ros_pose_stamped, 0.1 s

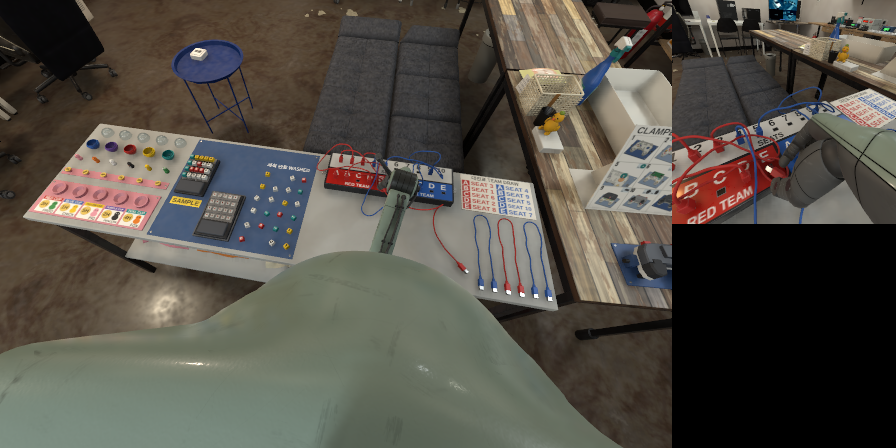R 700 -27 79, 21 45 -87, 72 -67 -18, 8, tips 19 37 149, 21 76 150, 8 52 89, -13 48 80. Base. Camera 93 15 876, 45 10 -88, 23 -97 0
pose: {position: {x: 0.7002, y: -0.0274, z: 0.0789}, orientation: {x: -0.894, y: -0.365, z: -0.189, w: 0.176}}
gripper: {position: 0.0084}
thumb: {thumb_x: 0.0193, thumb_y: 0.0368, thumb_z: 0.1485}
index: {index_x: 0.0207, index_y: 0.0762, index_z: 0.1498}
middle: {middle_x: 0.0080, middle_y: 0.0525, middle_z: 0.0892}
ring: {ring_x: -0.0133, ring_y: 0.0482, ring_z: 0.0800}
base: {forward: 0.0000, left: 0.0000, turn_left: 0.000}

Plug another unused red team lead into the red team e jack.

pose: {position: {x: 0.7001, y: -0.0281, z: 0.0789}, orientation: {x: -0.886, y: -0.374, z: -0.192, w: 0.197}}
gripper: {position: 0.0082}
index: {index_x: 0.0206, index_y: 0.0760, index_z: 0.1499}
middle: {middle_x: 0.0079, middle_y: 0.0527, middle_z: 0.0893}
ring: {ring_x: -0.0133, ring_y: 0.0488, ring_z: 0.0803}
